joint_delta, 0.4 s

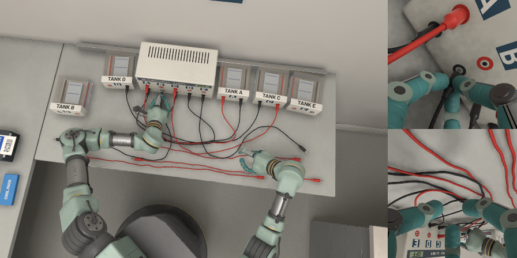R joints 62 1 -31 57 107 -117 -82, 602 55 86, -9 64 -76, -91 25 32, 25, tips 0 -20 147, 18 11 147, -18 11 147. L joints 31 60 -51 116 27 -105 -56, 535 475 38, 69 59 -42, 32 27 91, 7, tips 0 9 147, 12 -6 146, -10 -7 147. Torso joints 308. Base. Camera 328 54 1242, 17 18 -97, 72 -69 0

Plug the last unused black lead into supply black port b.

R501499500497499501498499i500500500m500500500 L508500498484496519490493t500489494i484509491m517510490 B500500500
